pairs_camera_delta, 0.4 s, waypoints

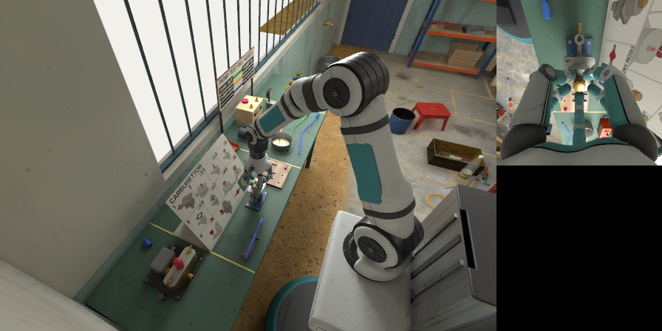R 35 60 1034, 1 68 73, -20 -71 67, 30, tips 0 -23 146, 22 -7 147, 13 19 146, -14 19 147, -22 -7 147. Base. Camera 935, -1 -68 -73

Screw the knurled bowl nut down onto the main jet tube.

position x=+0 y=+0 z=+0 rotation rx=-0.6 ry=-33.2 rz=-35.5 grip=+1 thumb thumb_x=+0 thumb_y=-1 thumb_z=+1 index index_x=+0 index_y=+1 index_z=-1 middle middle_x=+0 middle_y=+0 middle_z=+0 ring ring_x=+0 ring_y=-1 ring_z=+1 little little_x=-1 little_y=+0 little_z=+0 | base forward=+0 left=+0 turn_left=+0.0
